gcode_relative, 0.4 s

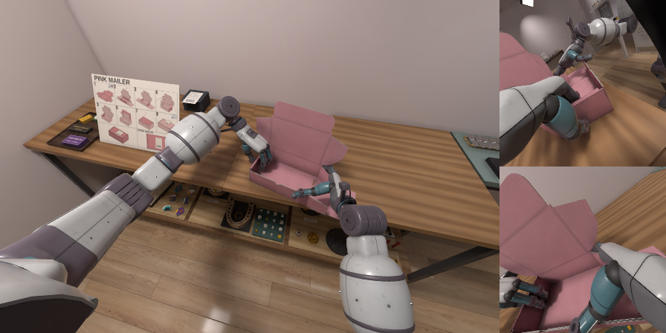R 643 -71 57, 33 82 -46, 88 -45 -17, 119, tips 22 -45 130, 30 159 131, 6 160 132. L 702 119 29, -5 -17 -98, 25 95 -18, 8, tips 23 -45 152, 31 -73 154, 7 -73 154. Base. Head 14 49. Camera 165 19 636, 64 16 -75, 25 -97 0

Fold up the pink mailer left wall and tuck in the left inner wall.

T2 G91 G1 X-0.4 Y0.0 Z57.2 A-0.9 B0.5 C0.0 S29.8
T2 M100 (thumb) -1.1 13.3 1.4
T2 M100 (index) -0.4 -9.0 0.2
T2 M100 (middle) 0.0 -10.3 0.3
